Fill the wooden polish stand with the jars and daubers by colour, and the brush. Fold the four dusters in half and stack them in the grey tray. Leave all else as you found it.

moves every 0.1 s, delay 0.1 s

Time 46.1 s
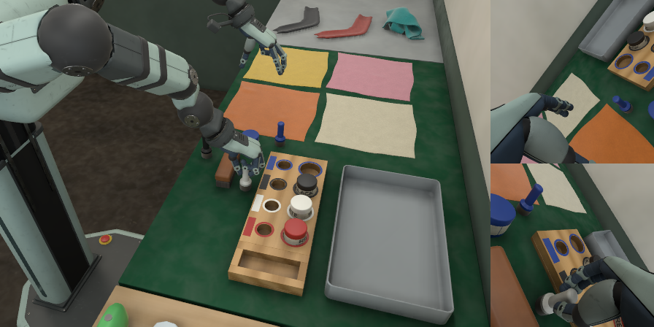C540 R499648428500600500600500506010t513527604i520550605m505550605r492534554e442552387 L510618487500600500405500530081t513511603i520411604m505411605r491466556e444515488

Rt501510497i499494498
R499497500r500500498
R499492499m499495498r500500498
R499486499
R499480499t501511497r500500498
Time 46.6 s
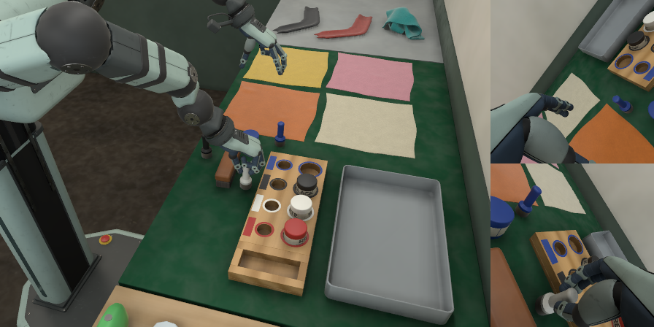C540 R499646427500600500600500506010t513528604i521550605m505550605r492534551e441552386 L510618487500600500405500530081t513511603i520411604m505411605r491466556e444515488

R502478495500501501500r500500498
R507477488r500501498
R513482479500503500500i498494498r500501498
R518490471500504499500i498493498
R520497468500504500500t501512496m500495498r500501499
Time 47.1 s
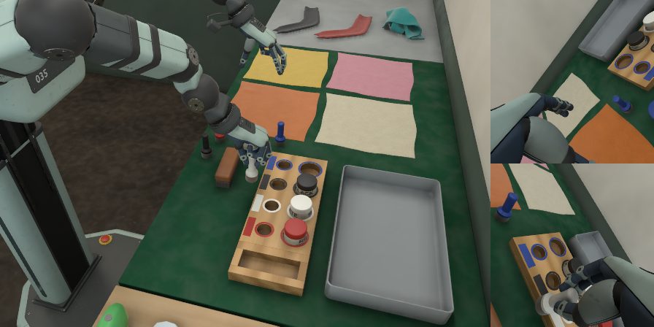C540 R505636420500600500600500502010t513528604i520550605m505550605r492535548e438545382 L510618487500600500405500530081t513511603i520411604m505411605r491466556e444515488

R519500471500503500500r500501499
R515502476500503500500
R511505482500503499500t501513496m500494497r500501499
R507507487
R503508494i499492497
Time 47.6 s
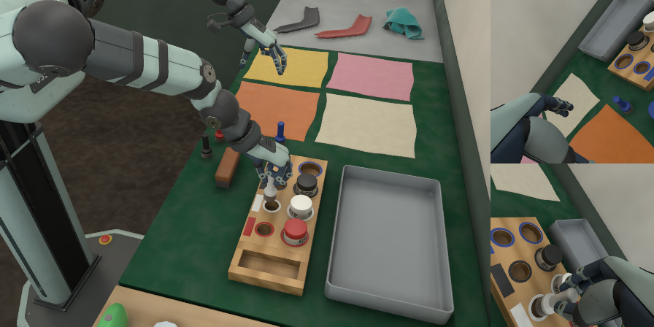C540 R512638408500600500600500497009t513528604i520550606m505550605r492536547e438548379 L510618487500600500405500530081t513511603i520411604m505411605r491466556e444515488

R500506498
hold
Rt502514495
hold
hold
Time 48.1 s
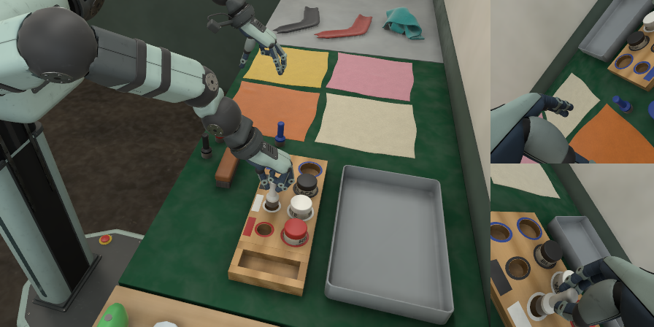C540 R513640407500600500600500497009t512528604i521550605m505550605r492536547e439550379 L510618487500600500405500530081t513511603i520411604m505411605r491466556e444515488

R499501500
R499503501
R499505501
R499506501
R498507500
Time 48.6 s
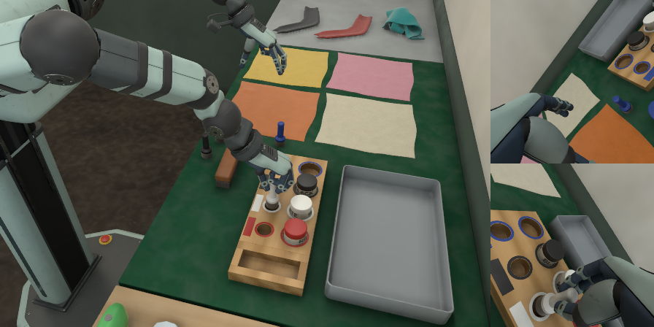C540 R513642408500600500600500497009t513528604i521550605m505550605r492536547e440552379 L510618487500600500405500530081t513511603i520411604m505411605r491466556e444515488

R498508500
R498508500
R499507500
R499504500500500500500
R499502500
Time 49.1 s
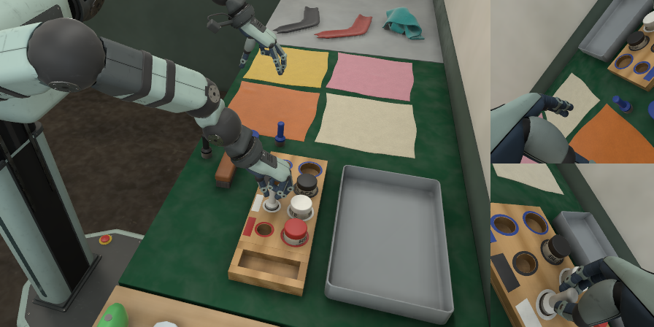C540 R513646408500600500600500497009t513528604i521550605m505550605r492536547e441554379 L510618487500600500405500530081t513511603i520411604m505411605r491466556e444515488

R499501500
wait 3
Rt501507498i499496499m500497499
Rt500501500i500500501m500500501
Rt500499500i500501500m500501500
hold
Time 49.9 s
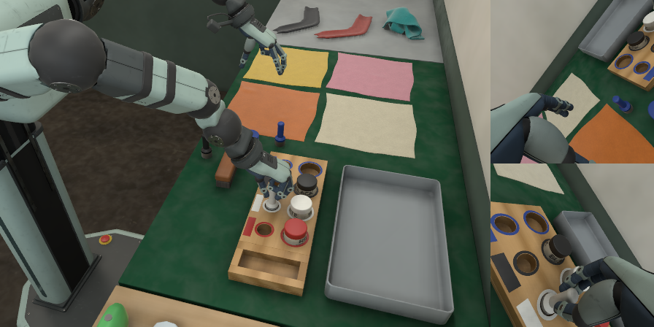C540 R513646408500600500600500497011t512526605i521551606m505551605r492536547e441555380 L510618487500600500405500530081t513511603i520411604m505411605r491466556e444515488

Rt500499499i500501499m500501499
Rt500499500i500502500m500502500
Rt500496500i500506500m500506500
Rt500492500i500509500m500509500r500499504
Rt500491500i499510500m500510500r500497505
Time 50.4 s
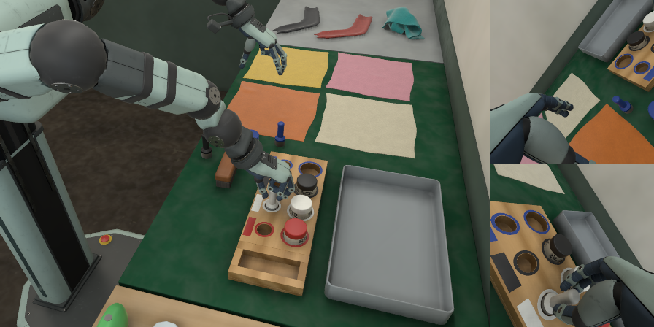C540 R513647408500600500600500497018t512524604i521554605m505554605r492536547e441555380 L510618487500600500405500530081t513511603i520411604m505411605r491466556e444515488

Rr500498506
Rr500499505
Rr500500504
hold
hold
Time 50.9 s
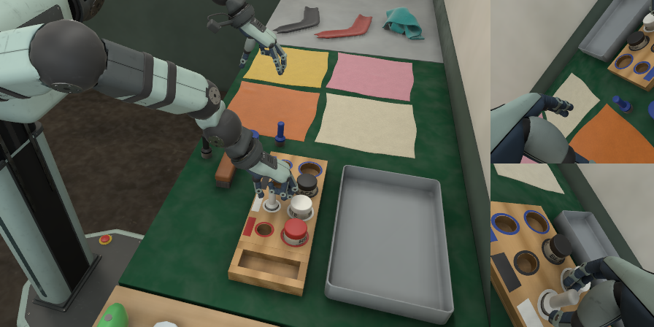C540 R513647408500600500600500497034t512516604i520563605m505563605r492534555e441555380 L510618487500600500405500530081t513511603i520411604m505411605r491466556e444515488

hold
R499494499 L498500497t500497501i500506501m500503500
R499488499e498497497 L497502495t500493501i500508501m500507500
R498481500 L496504492t500490501m500510500
R497475500 L495505489t500494500i500505500m500506500
R495470497 L494506486t500495500i500505500m500505500
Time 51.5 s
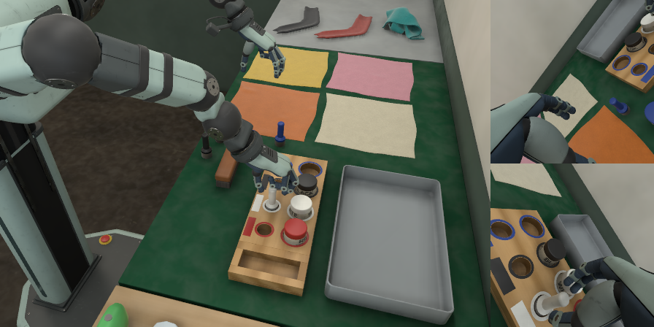C540 R513641408500600500600500497034t512516604i520563605m505563605r492534555e440553379 L509619485500600500405500530071t513503605i520419605m505418605r491466556e444516486

R491468492500501500500 L494507484t500499500i500501500m500501500
R481476482500503500500 L494508481t500487501i500506501m500507500r500500499
R471486473500504500500t501498500i500502500m500502500 L493509480t500498500i500501500m500501500r501500500
R465494468500505501500t501495500i500505500m500505500 L493510480t500495500i500503500m500502500r501500500
R465496468500505501500t500491500i500509500m500508500 L493509480500499500500t500504499i500499499r500500501e502506489
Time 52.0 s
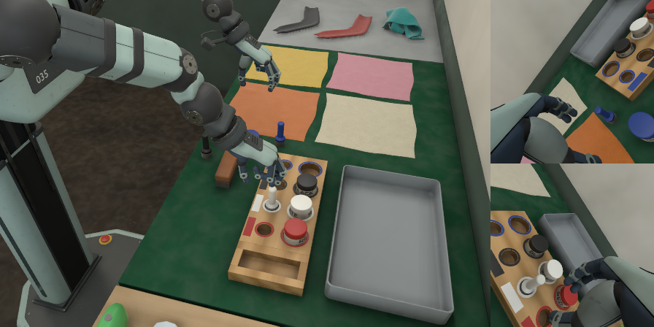C540 R504629399500600500600500493036t512515604i520564605m505564605r492534555e432541372 L506624476500600500405500530058t513495605i520425606m505423605r492466555e444518479

R465497468500504500500t500491500i500509500m500509500 L493510481e504504495
R465498469500504500500e475495469 L494512483t500503500e507505499
R465498470500505500500e474497470 L495514485e510507500
R465498469500505500500 L496516487e510510496
R466498469500504501500 L496518490e511513492
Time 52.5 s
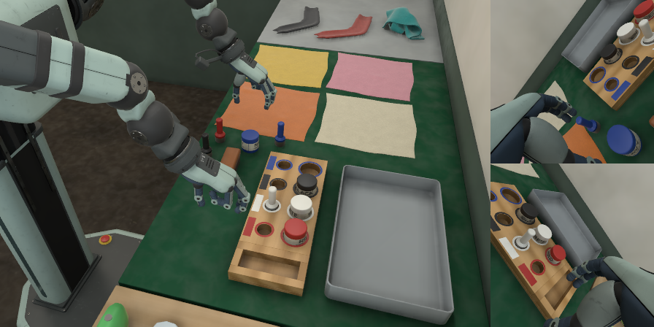C540 R485628382500600500599500484055t512506604i520573605m505573605r492534555e418537356 L503630466500600500404500529062t513498605i520424605m505423605r492466556e446520477

R466498470500504501500 L497520493
R469498472500504500500 L498520497
R472498476500504500500 L499518500
R477498481500503501500 L499515501
R481498485499503501500 L499513501
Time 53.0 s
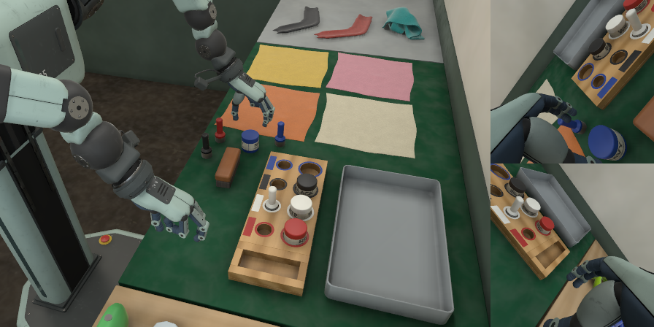C540 R469628368500600501597500477055t512505604i520573605m505574605r492534555e401536343 L503641463500600500404500529062t513498605i520424605m505423605r492466556e452527473

R486499489 L500509501
R491499493500501500500 L500506501
R495499497
hold
R499499501
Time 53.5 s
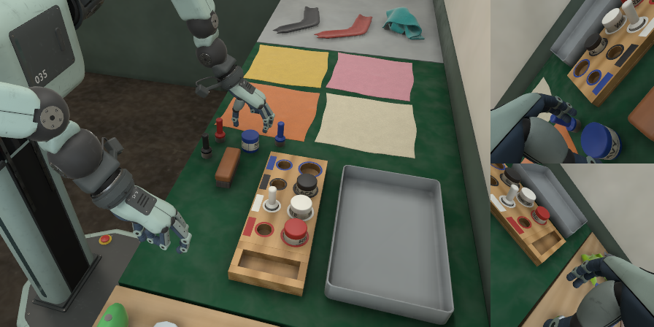C540 R464627363500600500597500475055t512505604i520573605m505574605r492534555e393538339 L503644463500600500404500529062t513498605i520424605m505423605r492466556e455531472

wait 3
R500499501 L498499502
R500499502
R500499502
hold
hold
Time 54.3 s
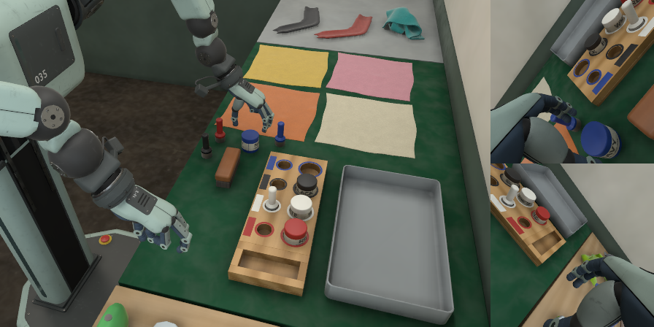C540 R464627363500600500597500475055t512505604i520573605m505574605r492534555e393538339 L502644464500600500404500529062t513498605i520424605m505423605r492466556e455530472

L500502501
L500504501
L500507501
L500509500500500499500
L499511500
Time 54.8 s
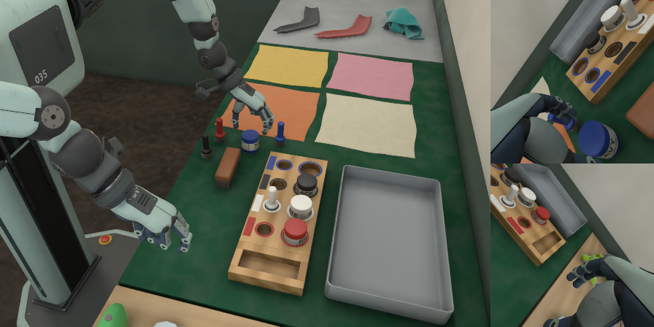C540 R464627363500600500597500475055t512505604i520573605m505574605r492534555e393538339 L503647464500600500404500529062t513498605i520424605m505423605r492466556e456532472

L499511500
L500510501
L500509501
L500507501
L500504501
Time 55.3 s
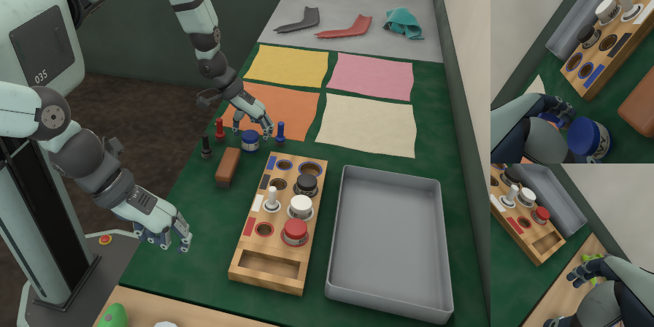C540 R464627363500600500597500475055t512505604i520573605m505574605r492534555e393538339 L503652463500600500404500529062t513498605i520424605m505423605r492466556e459537471

hold
L499500501
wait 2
Lt500497500i500505500m500503500
Lt500496500i500506500m500505500
Lt500496500i500506500m500505500
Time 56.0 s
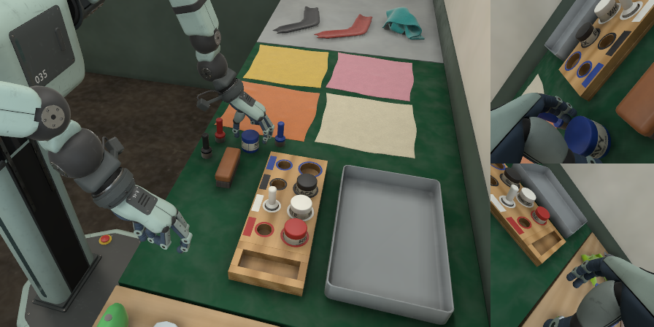C540 R464627363500600500597500475055t512505604i520573605m505574605r492534555e393538339 L503653463500600500404500529059t513497605i520426605m505425605r492466556e460538471

Lt500496500i500506500m500505500
Lt500496500i500506500m500505500
Lt500496500m500505500
Lt500496500i500505500m500505500
Lt500496500i500504500m500505500
